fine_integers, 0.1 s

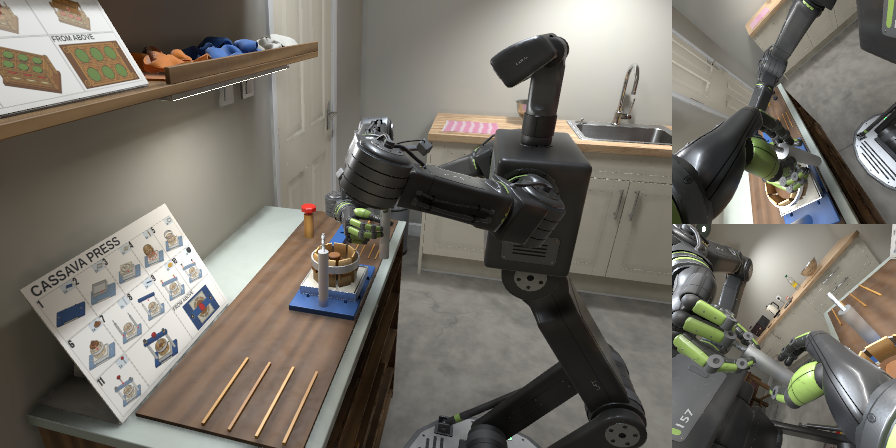R 341 0 211, -97 26 -1, 26 97 1, 39, tips 16 20 124, 23 74 126, 7 73 126, -10 41 59, -22 40 53. L 332 -1 273, 1 1 -100, 1 100 1, 17, tips 15 -27 124, 24 -57 126, 6 -60 126, -10 -42 56, -22 -41 51. Base. Camera 161 1078 699, 25 -88 -40, -96 -27 0
34100,-14,21134,-2020,-15679,-2120,3908,1581,1975,12449,2319,7421,12565,700,7347,12561,-981,4137,5857,-2152,4033,5293,33235,-121,27333,209,31362,147,1675,1467,-2671,12409,2402,-5677,12559,569,-6015,12562,-1029,-4177,5628,-2181,-4145,5124,0,0,0

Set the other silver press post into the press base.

36443,-808,21216,-2084,-15787,-2198,4152,1506,1806,12436,2395,7477,12565,600,7447,12562,-988,4038,6339,-2070,3931,5753,33239,-128,27423,205,31354,141,175,1571,-4271,11999,2253,-4979,12248,553,-5130,12203,-1027,-4349,5565,-2152,-4176,5078,3,-8,-1
